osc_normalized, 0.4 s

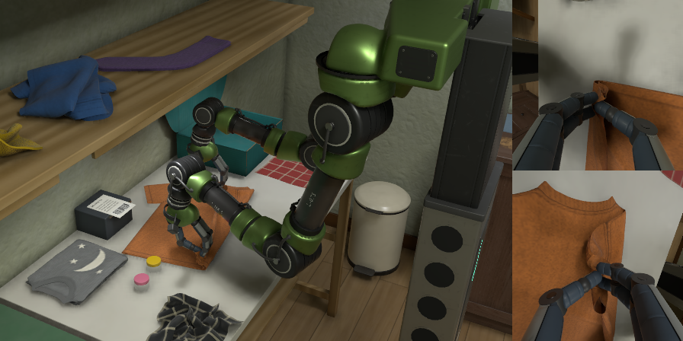R 596 -171 68, -41 -8 -91, -87 -26 42, 0, tips 0 -3 141, 12 7 145, -12 6 145. L 484 109 44, -44 -8 -90, 88 17 -44, 0, tips 0 4 141, 12 -8 145, -12 -8 145. Base. Camera -229 1225 1040, 39 -78 -49, -89 -46 3

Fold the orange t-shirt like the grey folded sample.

[0.064, 0.017, -0.163, -0.016, 0.100, -0.021, 1.00, 0.000, 0.000, 0.000, 0.000, 0.000, 0.000, 0.000, 0.000, 0.000, 0.016, 0.002, -0.060, -0.010, 0.110, -0.002, 1.00, 0.000, 0.000, 0.000, 0.000, 0.000, 0.000, 0.000, 0.000, 0.000, 0.000, 0.000, 0.000]
